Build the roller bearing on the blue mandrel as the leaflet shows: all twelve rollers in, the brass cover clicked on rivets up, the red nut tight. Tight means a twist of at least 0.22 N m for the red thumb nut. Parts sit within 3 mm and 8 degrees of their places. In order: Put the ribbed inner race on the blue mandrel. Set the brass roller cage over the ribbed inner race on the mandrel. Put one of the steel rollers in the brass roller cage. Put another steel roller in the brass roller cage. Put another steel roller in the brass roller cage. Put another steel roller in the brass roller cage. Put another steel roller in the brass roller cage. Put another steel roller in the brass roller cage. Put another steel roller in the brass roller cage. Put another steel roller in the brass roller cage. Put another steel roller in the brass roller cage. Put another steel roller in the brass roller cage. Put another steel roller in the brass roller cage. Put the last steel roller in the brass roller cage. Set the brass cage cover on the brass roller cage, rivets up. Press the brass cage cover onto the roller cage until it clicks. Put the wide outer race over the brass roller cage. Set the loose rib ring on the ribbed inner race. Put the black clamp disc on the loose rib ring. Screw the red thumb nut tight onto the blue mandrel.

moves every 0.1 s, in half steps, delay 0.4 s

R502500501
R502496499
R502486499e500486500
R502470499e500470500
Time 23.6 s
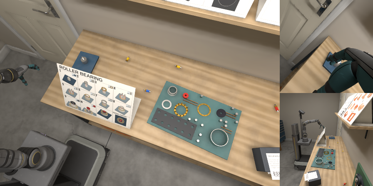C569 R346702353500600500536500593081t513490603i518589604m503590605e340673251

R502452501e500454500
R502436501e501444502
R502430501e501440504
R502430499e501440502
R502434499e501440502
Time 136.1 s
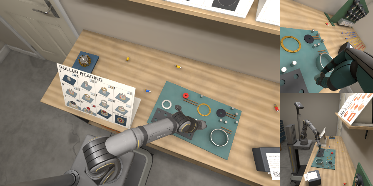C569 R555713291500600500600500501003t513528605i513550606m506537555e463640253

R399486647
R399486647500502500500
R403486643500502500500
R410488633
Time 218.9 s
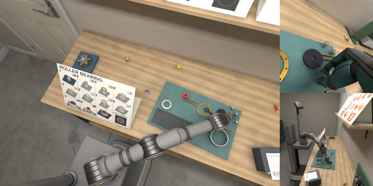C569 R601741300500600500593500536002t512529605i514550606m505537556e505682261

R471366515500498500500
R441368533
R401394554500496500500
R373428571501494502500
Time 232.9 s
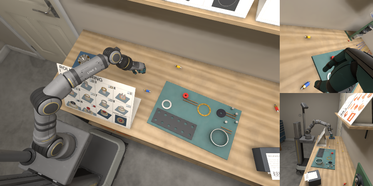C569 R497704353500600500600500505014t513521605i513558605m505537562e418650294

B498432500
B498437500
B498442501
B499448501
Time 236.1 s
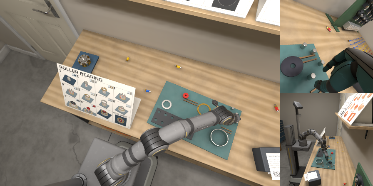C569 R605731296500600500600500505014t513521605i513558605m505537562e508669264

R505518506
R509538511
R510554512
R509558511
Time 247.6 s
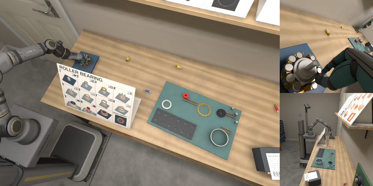C569 R399735392505600500600495497003t514529605i513551605m506537555e335654330

Rt500502500i500498500
R501498502t500499500i500501500
R501494502i500501500
R501472502t500498500i500502500
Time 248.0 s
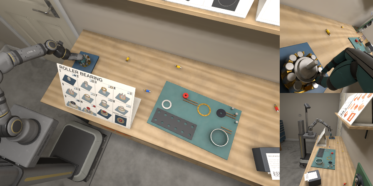C569 R399735392505600500600495497003t514529605i513551605m506537555e335654330

R503444500t500497500i500502500
R516404500503500500500t500494500i500505500m500500501
R537378500504500502500m500500504
R581378503507500505500t499496500
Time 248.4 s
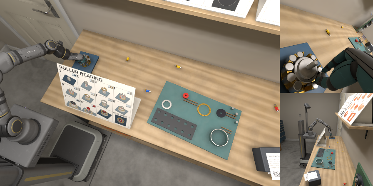C569 R399735392505600500600495497005t514527605i513553606m506537555e335654329

R623392501508500506500m500500504
R653416484509498505500m500501503
R668432461509498505500m500500502
R659444435508498504500m500500502
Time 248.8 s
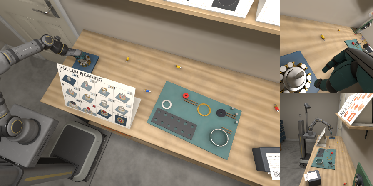C569 R403719392504600502600496497013t514522605i513557606m506537558e337651325

R642452417508500504500
R612462419m500500502
R584470432
R552482456
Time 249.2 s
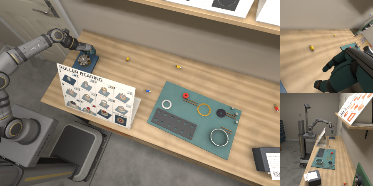C569 R426708388501600506600499498014t513521605i513558606m506537561e348653324

R528490477
hold
hold
hold
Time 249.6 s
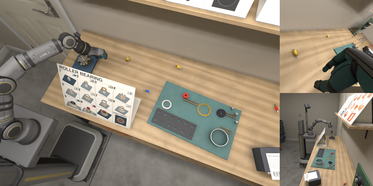C569 R441703378500600509600500498014t513521605i513558606m506537562e355653321

hold
hold
hold
R498500501
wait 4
B500499500
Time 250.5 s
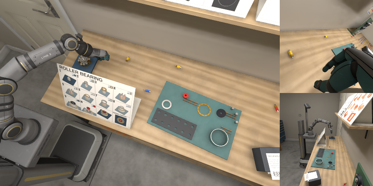C569 R442702376500600509600500498014t513521605i513558606m506537562e355653320

B500493500
B500486500
B500477500
B499469499
B499461499
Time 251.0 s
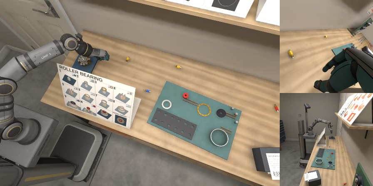C569 R442702376500600509600500498014t513521605i513558606m506537562e356653320

R503500497 B499454499
B499448500
B499442500
B499437499
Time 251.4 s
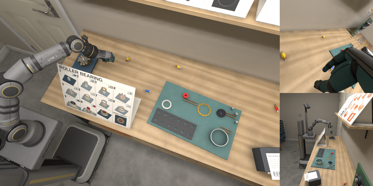C569 R453702372500600509600500497014t513521605i513558606m506537562e367653316

B499432499
B499428499
B499425499
B499423499
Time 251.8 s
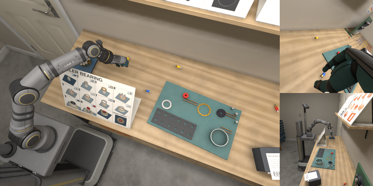C569 R474702363500600509600500497014t513521605i513558606m506537562e388653307

B499422499
B499421499
B499422499
B498423499
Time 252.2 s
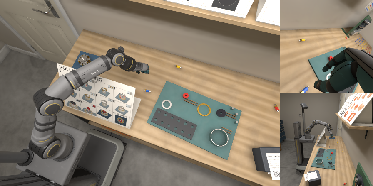C569 R502702352500600509600500497014t513521605i513558606m506537562e415653296

B498426499
B499428500
B499433500
B499437499
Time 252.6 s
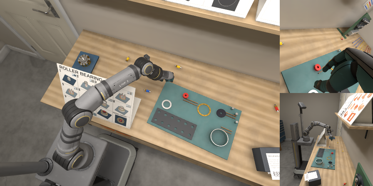C569 R532702340500600509600500497014t513521605i513558606m506537562e444653285

B499443499
B499449499
B499456500
B500463500
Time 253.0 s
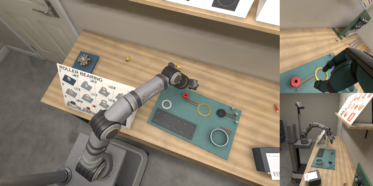C569 R557702330500600509600500497014t513521605i513558606m506537562e469653274

B500470500
B500478499
B500486500
hold
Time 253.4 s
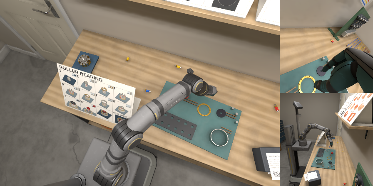C569 R574702323500600509600500497014t513521605i513558606m506537562e487653267

hold
hold
hold
hold
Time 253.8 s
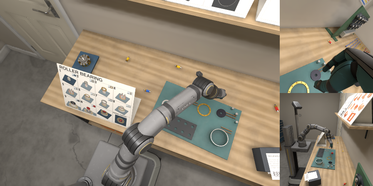C569 R580702320500600509600500497014t513521605i513558606m506537562e493653265

R516510489
R536522477
R564542458
R587556444
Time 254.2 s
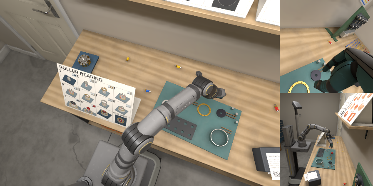C569 R580702321500600509600500496014t513521605i513558606m506537562e493653265

R607570432
R619576424
R627582418
R630584415
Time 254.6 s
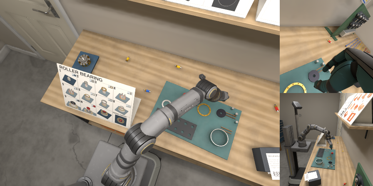C569 R587707316500600508600500496014t513521605i513558606m506537562e497655265

R623582419
R611576426
R587564441
R563552459
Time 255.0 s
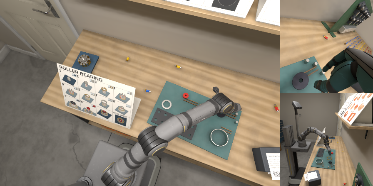C569 R605719304500600508600501497014t513521605i513558606m506537562e509664263

R537536476
hold
hold
hold
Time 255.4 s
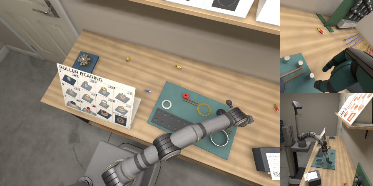C569 R619729294500600508600501496014t513521605i513558606m506537562e521677259

hold
hold
R498516513
R498534523
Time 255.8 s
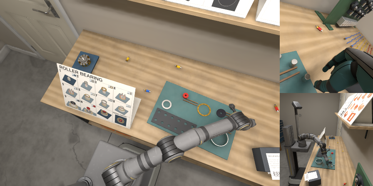C569 R622732293500600509600500497014t513521605i513558606m506537562e522680258

R499552530
R499556527
R500544518
hold
hold
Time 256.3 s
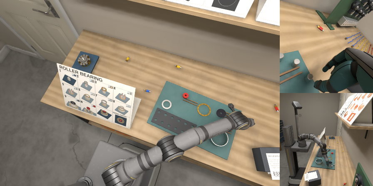C569 R622736295500600509600500496014t513521605i513558606m506537562e523683260

hold
hold
hold
Rt500507500i500494500
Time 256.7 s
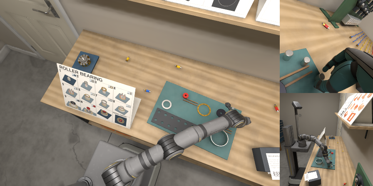C569 R622741297500600509600500496014t513521605i513558606m506537562e523686261

hold
Rt500507500i500494500
Rt500506500i501494500
Rt500506500i501494500
Rt500504499i500496499
Rt501508497i501493497m500500498
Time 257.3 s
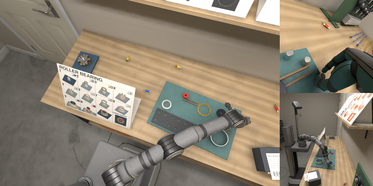C569 R622741297500600509600500496006t513526605i513553606m506537562e524686261

Ri501493497m500500497
Rt501511497i502490497
Rt500510497m500500497
hold
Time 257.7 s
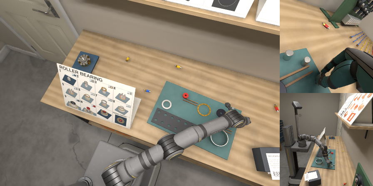C569 R622741297500600509600500496004t513528606i513551606m506537562e523686261

Rt500507498i500492498m500500497
Ri500493498
hold
Rt501507498
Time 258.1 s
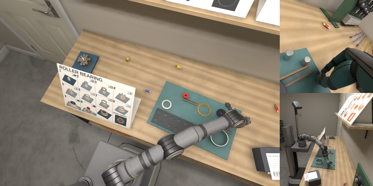C569 R622741297500600509600500496002t513529605i514550606m506537559e524686261

R500486500
R500464500
R498428501500502500500
R496390501
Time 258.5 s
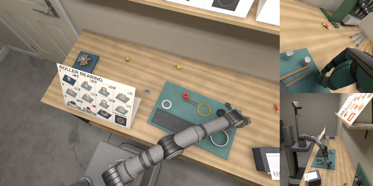C569 R622741297500600509600500496003t513529605i513551606m506537557e523686261

R481366511500504500500
R455356528500506500500
R421368552500508500500
R388392572500508500500
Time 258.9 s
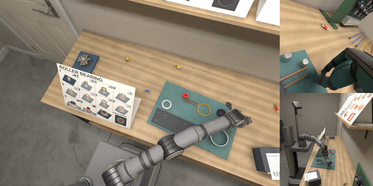C569 R622736297500600509600500496003t513529605i513551606m506537556e523685260

R364416585500508500500
R352434592500508500500
R348442593500510500500t501508498i501492498
R347446595500510500500i501491498
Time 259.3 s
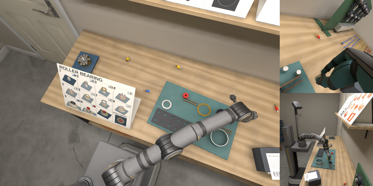C569 R615716302501600509600500493003t513529605i513551606m506537556e517673263

R346446597498510501500t501509497i502490497m500500499
R346446597500510503500
R348446596500510503500m500500498
R348444596500508500500i501491497
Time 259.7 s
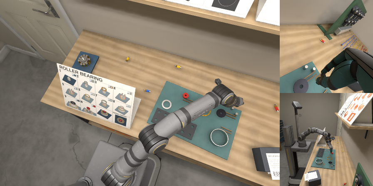C569 R594705316502600509599500489003t513529605i513551606m506537556e500660268

R354446594500508500500
R361450590
R379458577
R403468562
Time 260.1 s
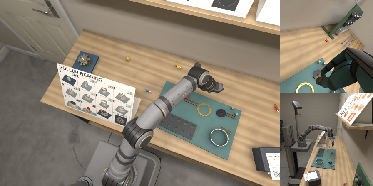C569 R572697330501600509599500484003t513528605i514550606m506537555e489656272

R433476542
R461486523t501508498i501493498
Rt501507498i501494498m500500501
Rm500500502
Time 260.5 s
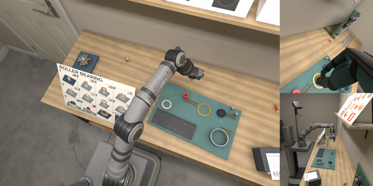C569 R552690344502600509598500481003t513528605i513550606m506537554e483658277

hold
hold
hold
hold
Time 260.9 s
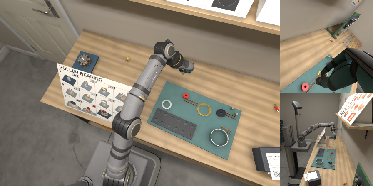C569 R545687348502600509598500481003t513528605i513550606m506537555e482660278

hold
R504498499
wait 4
B500502500
B500507500
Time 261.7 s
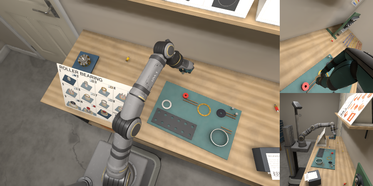C569 R545687348502600509598500481003t513528605i513550606m506537556e482660279

R500500500 B500514500
B501523500
B501531500
B501539500
B501545500
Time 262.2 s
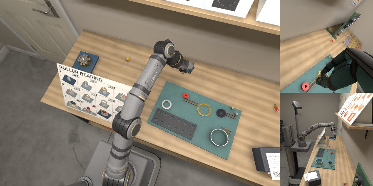C569 R544687348502600509598500481003t513528605i513550606m506537556e480660280

B501552499
B501558499
B501564499
B502568500
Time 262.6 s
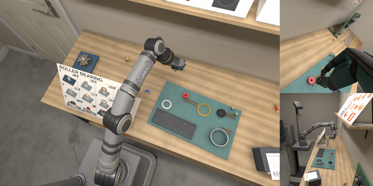C569 R532687353502600509598500481003t513528605i513550606m506537556e467660285

B502572500
B502575500
B502577499
B502578499
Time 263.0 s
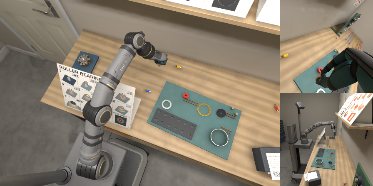C569 R510687362502600509598500481003t513528605i513550606m506537556e444660294

B502579499
B501578500
B501577500
B501574500
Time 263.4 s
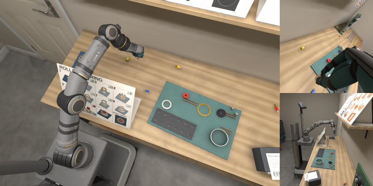C569 R483687374502600509598500481003t513528605i513550606m506537556e416660306

B502571499
B502567499
B502562500
B501557500
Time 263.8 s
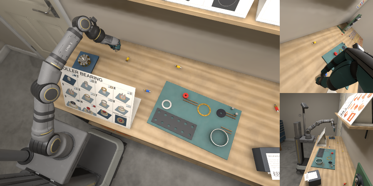C569 R454687385502600509598500481003t513528605i513550606m506537556e388660318

B501550500
B501544499
B501536500
B501529500
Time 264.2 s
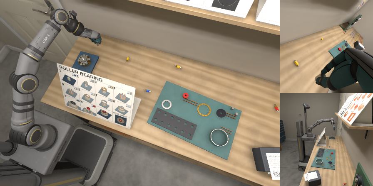C569 R430687396502600509598500480003t513528605i513550606m506537556e364660328

B500521500
B500513500
hold
hold
